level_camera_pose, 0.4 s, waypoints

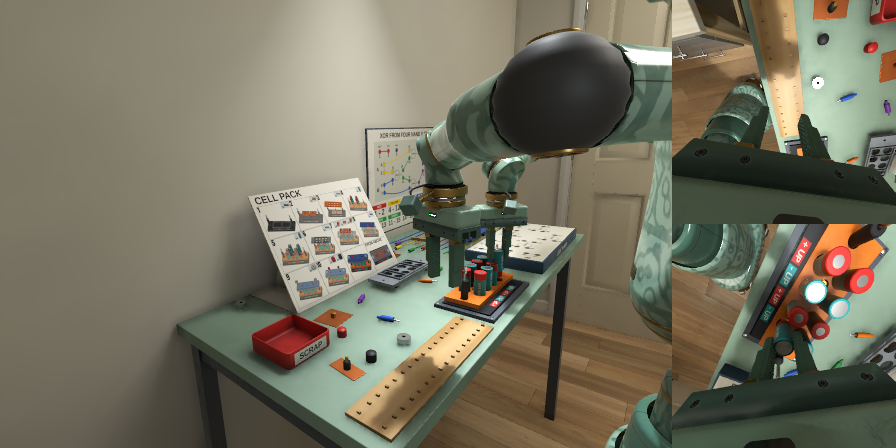R 385 293 867, 0 100 1, -100 0 -4, 25. L 172 232 589, 1 100 0, -42 0 91, 42. Base. Camera 388, -1 22 97, 100 5 0
R596573467500600501400500496025 L543558397501600500458500591042 B500500500

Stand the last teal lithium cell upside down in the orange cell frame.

R596575467500600501400500496000
